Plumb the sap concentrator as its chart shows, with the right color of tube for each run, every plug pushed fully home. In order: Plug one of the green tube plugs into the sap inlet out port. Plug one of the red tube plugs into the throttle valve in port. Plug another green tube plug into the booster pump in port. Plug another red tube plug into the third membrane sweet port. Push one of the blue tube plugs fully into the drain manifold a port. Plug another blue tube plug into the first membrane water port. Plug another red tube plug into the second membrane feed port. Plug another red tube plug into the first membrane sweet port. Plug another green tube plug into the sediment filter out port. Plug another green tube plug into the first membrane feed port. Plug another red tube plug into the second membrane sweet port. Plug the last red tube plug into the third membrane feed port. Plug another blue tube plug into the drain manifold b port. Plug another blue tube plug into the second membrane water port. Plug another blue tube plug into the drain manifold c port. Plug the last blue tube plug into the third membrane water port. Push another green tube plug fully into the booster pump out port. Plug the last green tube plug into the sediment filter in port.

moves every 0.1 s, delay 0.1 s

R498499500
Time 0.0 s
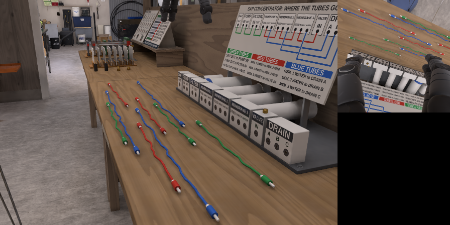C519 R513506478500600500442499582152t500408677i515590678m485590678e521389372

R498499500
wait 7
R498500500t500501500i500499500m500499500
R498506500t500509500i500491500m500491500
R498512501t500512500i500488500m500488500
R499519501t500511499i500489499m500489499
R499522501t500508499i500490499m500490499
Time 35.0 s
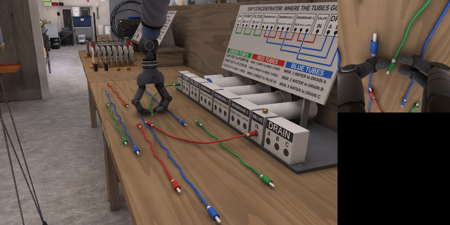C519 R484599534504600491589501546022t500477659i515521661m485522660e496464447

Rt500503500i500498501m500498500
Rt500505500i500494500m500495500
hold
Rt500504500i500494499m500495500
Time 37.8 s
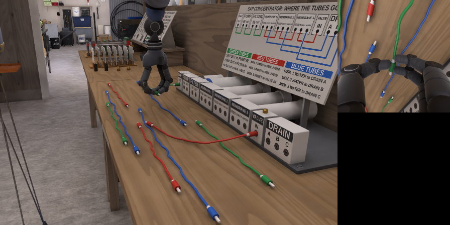C519 R489581552500600499568500573005t500483659i515510660m485510660e497455456

R509497542501472500500t500517490i500485492m500485492e502493539
R509498541500472500500
R509498541500471500500
R509498542501471499500
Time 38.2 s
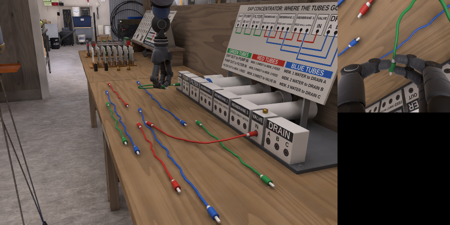C519 R494581571499600499531501595005t500483659i515510661m485510661e497452474

R510500542501472498500e497495541
R511501543500473497500
R512503542500473496500
R514512535501474495500
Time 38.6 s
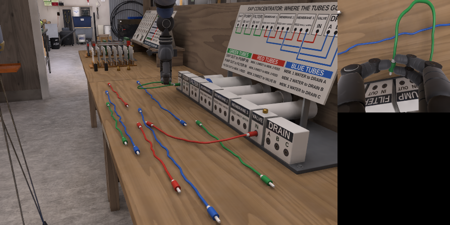C519 R499582590502600499488501599005t500483659i515510661m485510661e495450494

R517518525501477495500
R514519513501483496500
R509515506502490497500e499507506
R504507501502495498500
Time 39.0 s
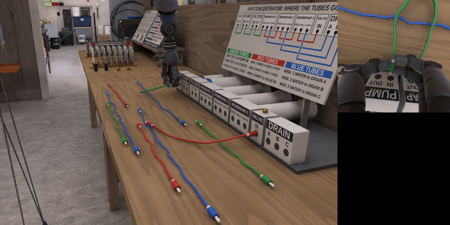C519 R506589599507600501458502591005t500483659i515510661m485510661e493453502

hold
Ri500486492m500486492
Rt500513493i500489494m500489494
R500499500500501500500
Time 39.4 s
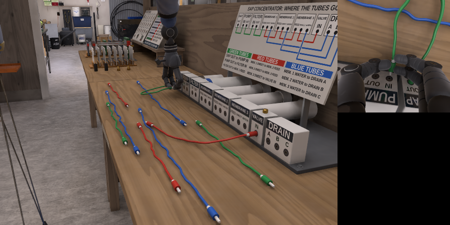C519 R507590600508600503456501590005t500483659i515510661m485510661e493452502

R503498502
R505497503499502501500
R506497503
R506498503
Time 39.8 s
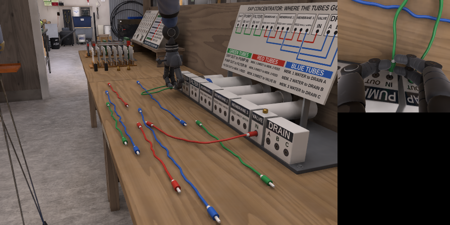C519 R509590600507600502458501591005t500483659i515510661m485510661e493453503

R505499502
R506498502
R507498502
R509498503t500514492i500488493m500488493
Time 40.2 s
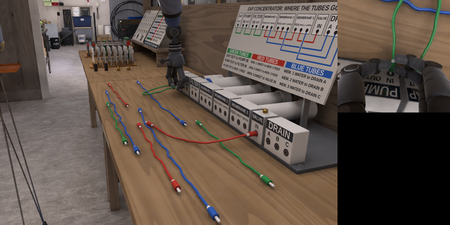C519 R511590601507600502457501591005t500483659i515510661m485510661e493453504

R510497504t500516491i500487492m500487492
R510497504t500517489i500485491m500485491
R510497504t500518489
hold
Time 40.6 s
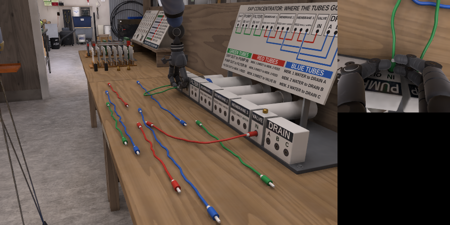C519 R514590602507600502457501590005t500483659i515510661m485510661e492454505

R504497502
R501498501
R498498500
R496498499
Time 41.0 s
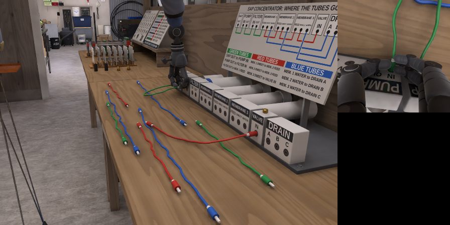C519 R514590602507600502457501590005t500483659i515509661m485510661e493454505

R495498499
hold
hold
R498497500
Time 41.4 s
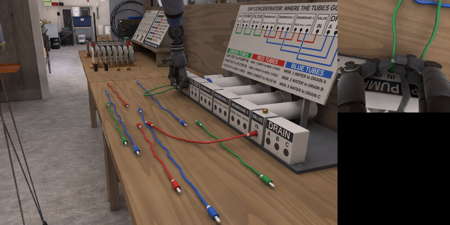C519 R514590602507600502458501591005t500483659i515509661m485510661e493454504

hold
hold
hold
R497498500i500487492
R496498500500499500500t500510494i500495496m500494495
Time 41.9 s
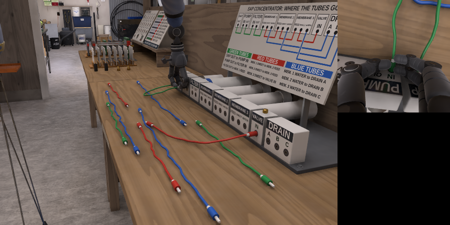C519 R514590602507600502458501591005t500483659i515509661m485510661e493454504

Rt500500498i500506499m500505498
R496498500500499500500t500494499i500512499m500511499
Ri500512499m500511499
R497497500t500494500i500508500m500508500
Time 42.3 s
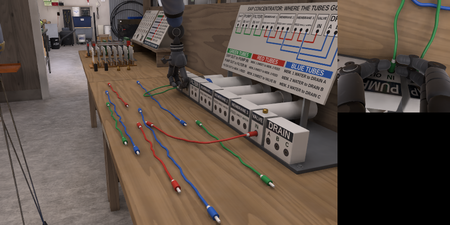C519 R513590602507600502456501590018t500479658i515519660m485519660e493454504

R494490499t500498500i500503500m500503500
R490480497500499500500
R482471494499492502500i500499500
R475468490498484504500
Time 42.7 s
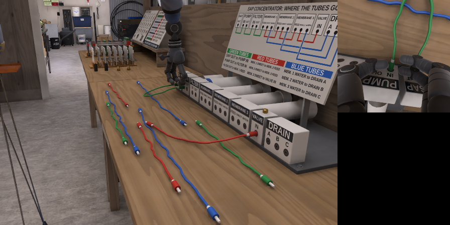C519 R508583600506600502452501587023t500476658i515522660m485522659e494449501

R474473480497478505500e502478485
R476480469497474504500e503478477
R481489459498473503500e504482468
R486496452499474502500e504486462
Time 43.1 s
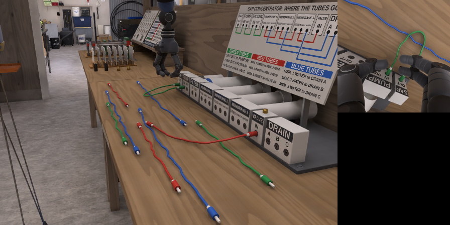C519 R499574588501600500423500564023t500476658i515521660m485522660e495438490

R488499449499474501500e504491458
R488499449499474501500e502491459
R488500450499474501500
R488500450499474500500
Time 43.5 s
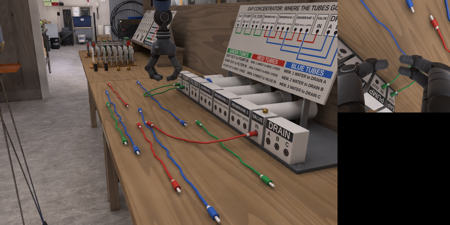C519 R494574565500600500404500529023t500476658i515521660m485522660e496433471

R488501451499475501500e500505453
R488503451499475501500e499517449
R489505451500474500500e497525444
R489505451500474500500e494519446
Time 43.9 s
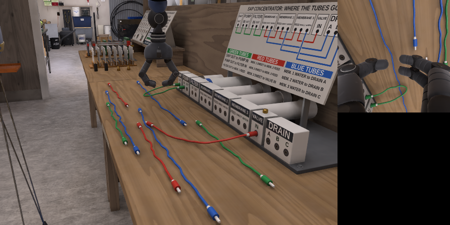C519 R490576543501600501401501489023t500476658i515521660m485522660e495438447

R488505451499475500500
R487506452499475500500e490514451
R488506453499475501500e487521446
R489508452499475501500e485515450
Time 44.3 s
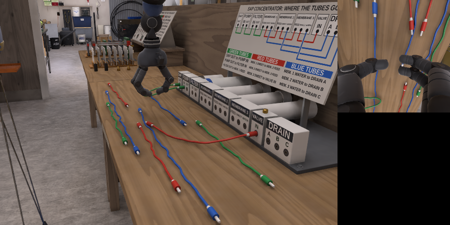C519 R485579521500600500412500452023t500476658i515521660m485522660e490444425

R489508453499476500500e483509452
R490506458500478500500e482507457
R491505469500484500500e484512464
R494501481500490500500e488513474
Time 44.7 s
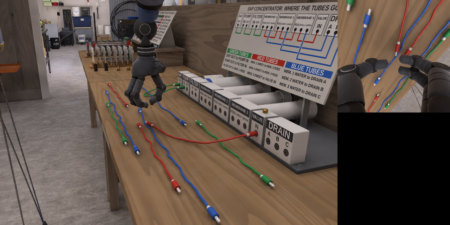C519 R481582503500600501432501427023t500476658i515521660m485522660e483448406

R497501491499495500500e494511487
Re499504498
hold
hold
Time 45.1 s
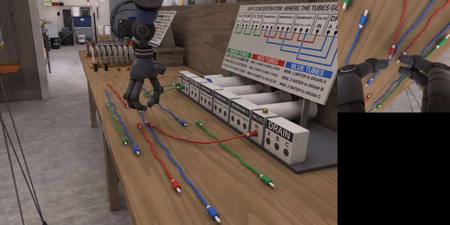C519 R481583501500600500435500424023t500476658i515521660m485522660e482450404

R500504499499504503500
R503510498498508507500
R506517498498512512500
R507521498498514514500
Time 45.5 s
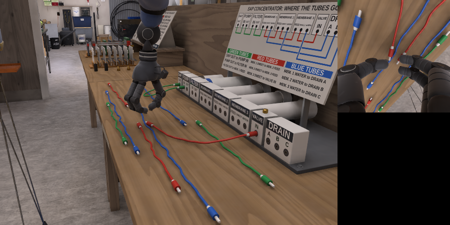C519 R482588500489599498428491431023t500476658i515521660m485522660e483453406

R506522499498511511500
R503520500499506506500
R499515500500503503500
R498509499
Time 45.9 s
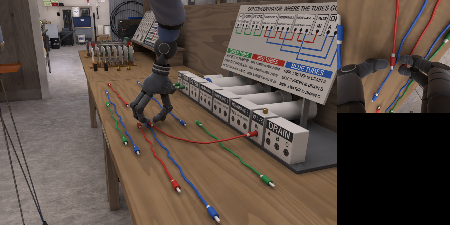C519 R484597500477597498422480440023t500476658i515521660m485522660e485457410

hold
hold
hold
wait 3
R500499501
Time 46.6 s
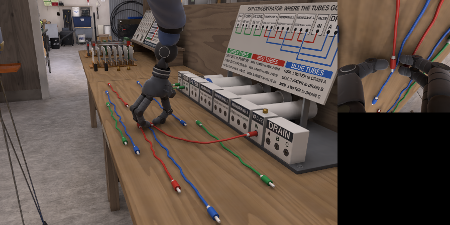C519 R484598499477597498422481440023t500476658i515521660m485522660e485458410

hold
R499498500
hold
Rt500504500i500496500m500496500
Rt500505500
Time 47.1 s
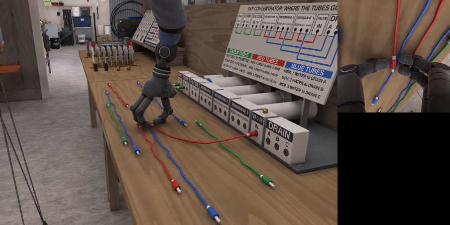C519 R484598499477597498422481440023t500477658i515521660m485522660e485458410

Ri500496500m500496500
Rt500503500i500496500m500496500
Rt500503500i500496500m500496500
Rt500503500i500496500m500496500
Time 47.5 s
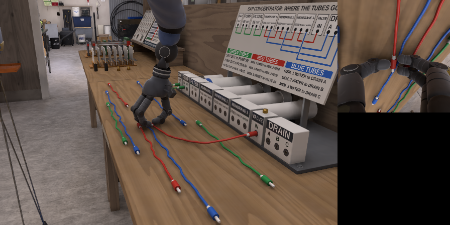C519 R484598499477597498422481440012t500482658i515516660m485517660e485458410

Rt500504500i500496500m500496500
Rt500501500i500495500m500496500
Rt500501498i500498499m500499499
Rt500508495i500494496m500494496
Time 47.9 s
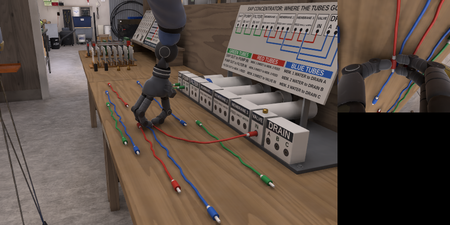C519 R484598499477597498422481440008t500483659i515513661m485514660e485458410

Rt500515491i500488493m500488494
Rt500517490i500486492m500486493
hold
R500494501500501498500
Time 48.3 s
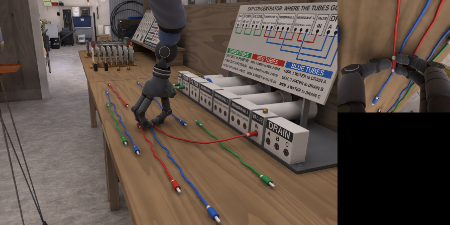C519 R484598499477597498422481440007t500484659i515513660m485514660e485458410

R502489503500504496500
R507490506500509492500e498495495
R512495508500512489500
R514499509499513488500
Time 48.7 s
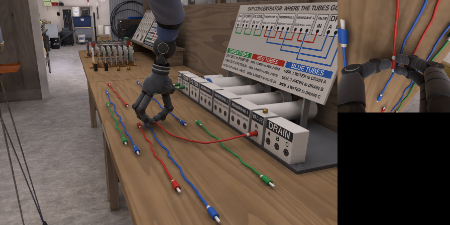C519 R487595501486599500415488448007t500484659i515513660m485514660e484456408

R512501508499512488500
R506505506499508492500
R502507502
R500504501
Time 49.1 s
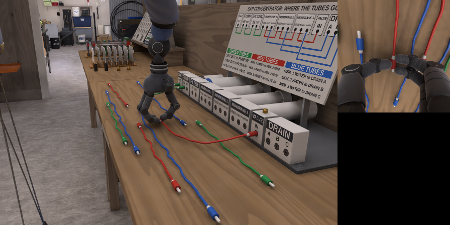C519 R492597504499600500408499461007t500484659i515513660m485514660e485458411

R499500500500500499500
hold
hold
Rt500513492i500490494m500489494
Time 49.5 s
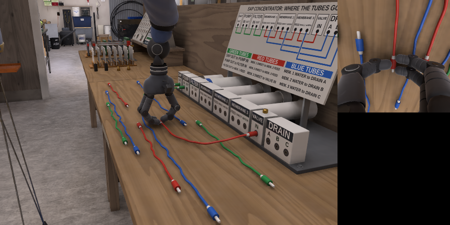C519 R492598504500600500408500461007t500484659i515513660m485514660e485458410

Rt500505497i500496498m500496498
Rt500499500i500501500m500501500
Rt500498500i500502500m500502500
Rt500496500i500504500m500504500
Rt500495500i500505500m500505500
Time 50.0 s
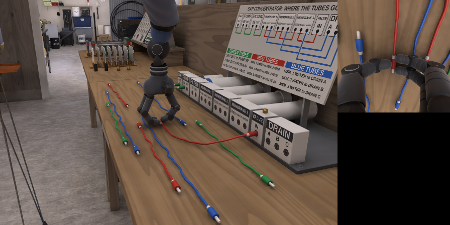C519 R492598504500600500408500461010t500483659i515514660m485515660e485458411

Rt500494500i500507500m500506500
Rt500496500
Rt500498500
hold
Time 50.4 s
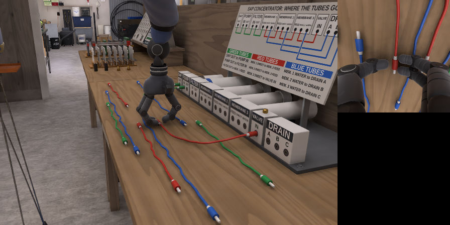C519 R492598504500600500408500461022t500477659i515521660m485521660e485458411

hold
R499500498500496500500
R500501496500491500500t500501500
R501500494500489500500
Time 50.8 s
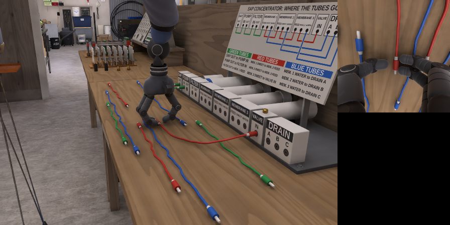C519 R492598503500600500410500457023t500476659i515522661m485521660e485458410

R501498494500489500500
R500498497500493500500
hold
hold
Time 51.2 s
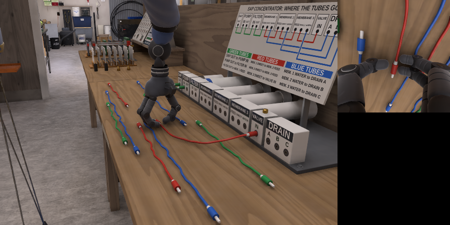C519 R493599501499600500416500446022t500477659i515522661m485521660e484458409

R495498500e500498500
R493498500
hold
R497499500
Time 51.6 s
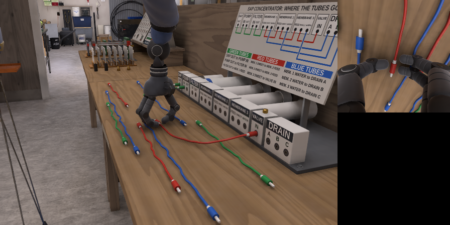C519 R492599501500600500416500446022t500477659i515522661m485521660e484457409

hold
hold
Rt500504500i500495500m500496500
Rt500505500m500495500
Ri500494500m500495500
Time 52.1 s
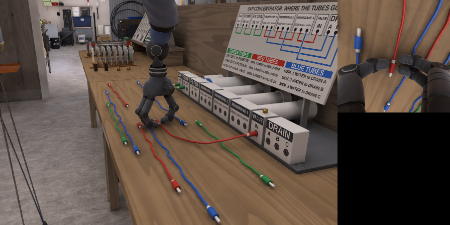C519 R492599501500600500416500446016t500480659i515519661m485519660e484457409

Rt500503500i500494500m500495500
Rt500503500i500494500m500495500
Rt500503500i500494500m500495500
Rt500499500i500494499m500495500
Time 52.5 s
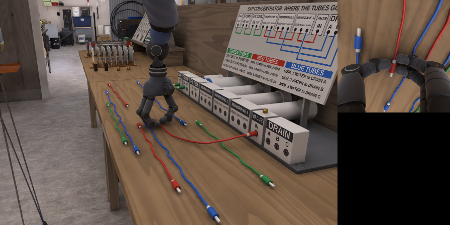C519 R492598501500600500416500446007t500483659i515513661m485514660e484457409

Ri500494499m500501500
Ri500494499
Ri500494499
Ri500494499
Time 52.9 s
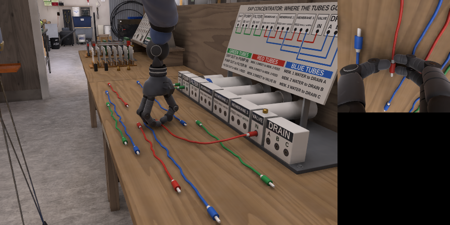C519 R492598501500600500416500446007t500481659i515508661m485514660e484457409

Rt500505498i500497498m500496499
R498498500
R499490500
R499482501
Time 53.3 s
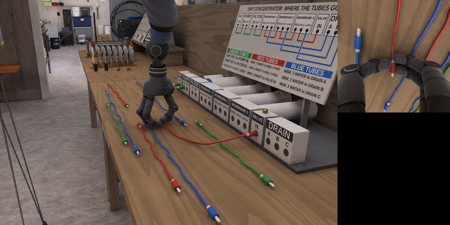C519 R492597501500600500416500446005t500483659i515508661m485513660e484457408

R498479501t500505498i500496497m500496498
R498481501
R499489500t500506497i500495497
Rm500495498
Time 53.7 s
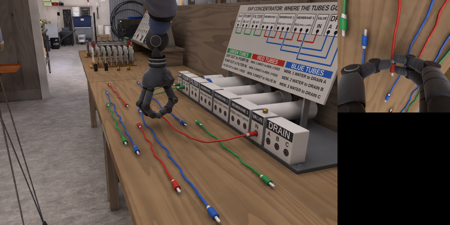C519 R491590501500600500416500446005t500483659i515508661m485513660e483454406

Rt500506497i500494497
Rt500507496m500494497
R500497500i500493496
R504492497500504499500
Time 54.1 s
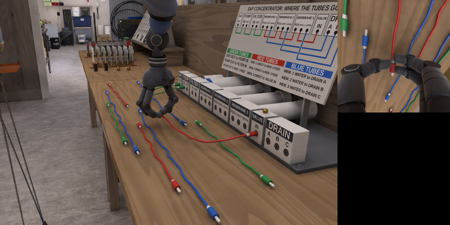C519 R492590501499600500416500446005t500483659i515508661m485513661e483454406

R511487494500509499500t500509496m500493497
R520481489500516500500
R527478486500523500500t500510495i500492495m500492496e492492485
R530482484500528500500e493494488
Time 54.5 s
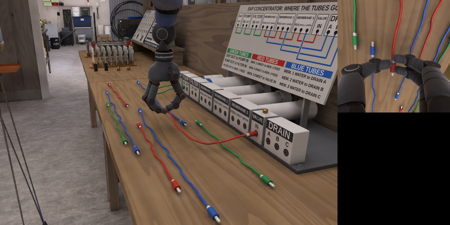C519 R501583497500600500405500468004t500484659i515508661m485513661e480451401

R531487484500531500500t500510494i500491494m500490495e494498490
R530492485500533500500e496500494
R529496485499534500500t500511494i500490494
R529498485499533499500
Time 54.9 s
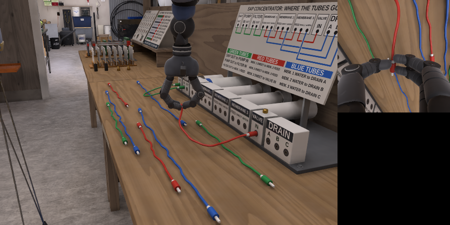C519 R515580490499600501402499518004t500484659i515508661m485513661e478451397

R529498485499533499500t500512493i500489494m500489494
R528499484500534499500
R529499485501534499500t500513492i500488493m500488494
R531500485501532498500
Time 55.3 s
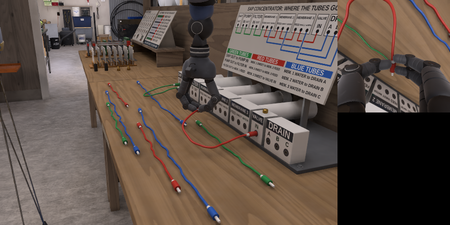C519 R528580483500600501424499565004t500484659i515507661m485513661e477453395

R531503487501531498500t500515491i500488492m500487493e501502503
R530511491501530497500
R527518497501526497500
R519519500501518497500t500516490i500487491m500486492
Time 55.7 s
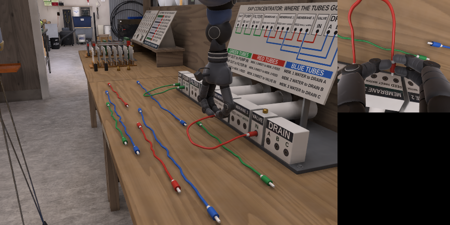C519 R542585479503600502459499591004t500484659i515507661m485513661e479455398

R511514502500511498500
R503507501
Rt500517489i500485491m500485492
hold
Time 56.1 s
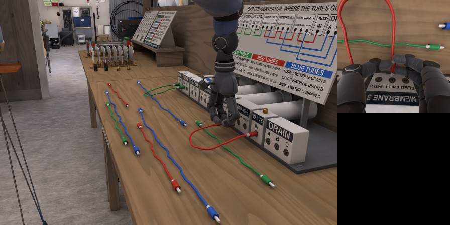C519 R545590479504600502469500595004t500484659i515507661m485513661e480457400

R498498501500500499500
Ri500486491
Rt500514492i500489493m500488494
R500498501
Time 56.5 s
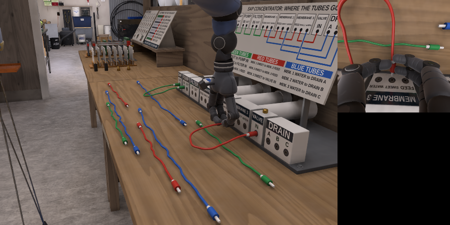C519 R545590479505600502469500595003t500484659i515507661m485513661e480457400

R503497502501500499500
R506496503501500498500
R507497503
R506498503
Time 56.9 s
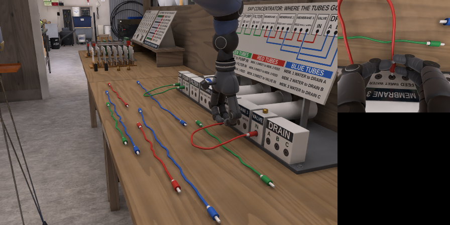C519 R548589480507600503469500595003t500484660i515507661m485513661e480457401

R505498503
R506498502
R507498503
R508497503t500516491i500487492m500487493
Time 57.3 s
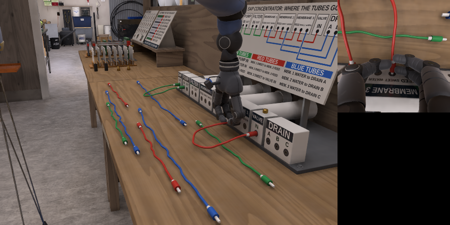C519 R551589481506600502469500595003t500484660i515507661m485513661e482458403

R510497504t500517489i500486491m500485491e505498511
R511496505t500519488i500484490m500484491
R510496504
R507496503
